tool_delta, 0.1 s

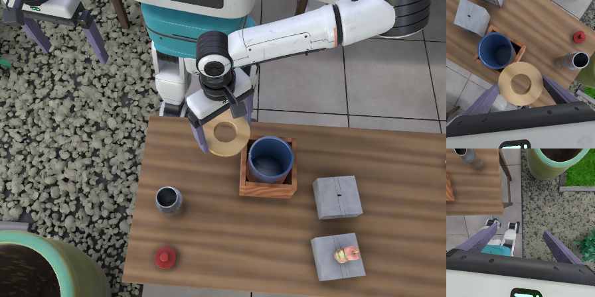R -334 634 492, 0 100 0, -97 0 23, 128. L 6 744 342, 8 99 -12, -81 0 -58, 114. Base. Camera 1770, 0 93 37, 100 0 0

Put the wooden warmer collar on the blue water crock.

R500500500500500500500 L542474496498501516486 B500500500
